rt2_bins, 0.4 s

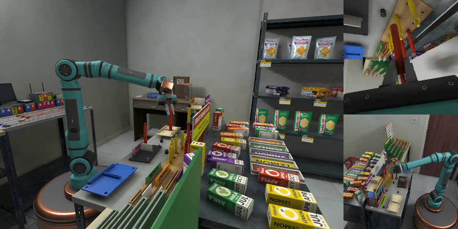R 469 415 213, 70 -20 -69, 28 96 1, 17. Base. Camera 1304 -169 458, -79 56 -24, 57 82 1

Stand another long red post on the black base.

0 97 104 80 128 128 104 255 128 128 128
